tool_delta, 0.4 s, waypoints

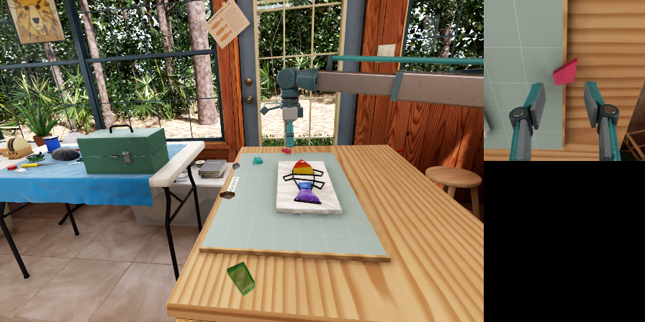R 161 289 938, 0 100 0, 10 0 100, 44. Base. Camera 346, -2 36 93, 100 6 0

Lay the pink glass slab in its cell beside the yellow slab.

R500500522500500499499 B500500500
